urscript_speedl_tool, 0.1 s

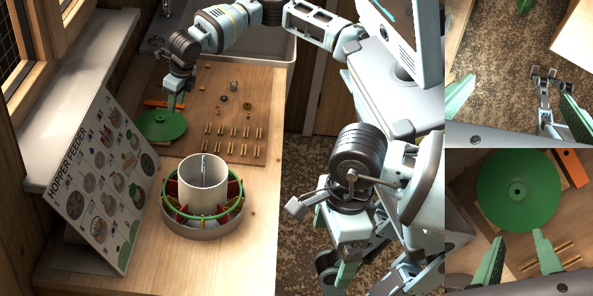R -105 949 1246, -14 99 5, 46 2 89, 37. L 201 684 521, 0 100 0, -15 0 99, 110. Base. Camera 1082, 2 67 74, 100 -4 0

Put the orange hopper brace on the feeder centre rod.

speedl(in_tool([0.218, 0.176, 0.087, 0.09, 0.18, -0.58]), a=5) # right
rq_move(164) # right
speedl(in_tool([0.000, 0.000, 0.000, 0.00, 0.00, 0.00]), a=5) # left
rq_move(0) # left
set_base([0.000, 0.000, 0.00])
